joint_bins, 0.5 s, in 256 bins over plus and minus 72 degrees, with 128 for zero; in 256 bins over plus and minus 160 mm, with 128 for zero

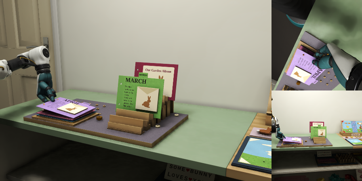R joints 15 5 80 -13 -109 -70, 344 -366 69, -42 -74 -52, 14 51 -85, 0, tips 19 38 125, 24 51 125, 8 50 124, -10 43 56, -21 38 54. Torso joints 432. Base. Camera -805 -976 400, 95 20 -23, 20 -98 -1

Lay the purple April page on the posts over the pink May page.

128 128 127 128 129 128 1 128 128 128 128 128 128 128 128 128 128 128 128 128 128 128 128 128 128 128
